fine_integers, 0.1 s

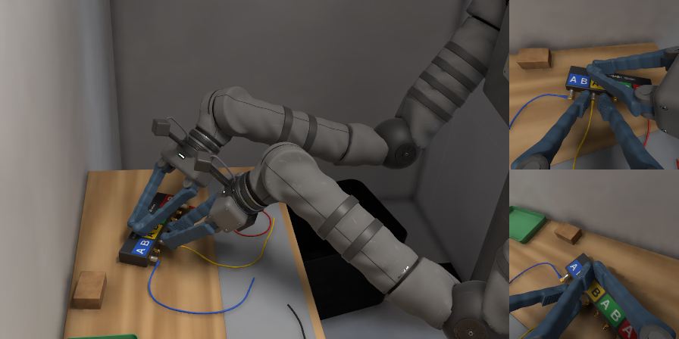R 694 -1 42, 58 48 -66, 65 -76 1, 0. L 632 12 36, 71 -18 -68, -25 -97 0, 14. Camera 550 819 721, -5 -83 -56, -100 2 6
69362,-84,4211,-24664,-9073,-11293,0,63214,1216,3578,27675,-3443,12103,1400

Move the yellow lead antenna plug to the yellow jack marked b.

69329,12,2128,-24768,-9114,-11048,0,63905,1120,2064,27678,-3439,12071,1400
